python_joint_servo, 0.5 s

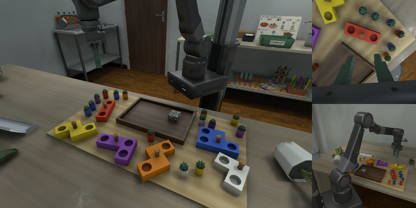R joints -13 38 67 0 75 20, 623 59 249, 0 0 -100, -13 -99 0, 36. Torso joints 416. Base. Camera 715 707 454, -40 -74 -54, -88 48 0
arm.servo_j([-0.220, 0.666, 1.169, -0.001, 1.308, 0.354])
arm.gripper.move(0.036)
torso.move(0.416)
base.move(0.000, 0.000, 0.000)

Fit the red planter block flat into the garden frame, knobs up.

arm.servo_j([-0.224, 0.774, 1.233, -0.001, 1.135, 0.365])
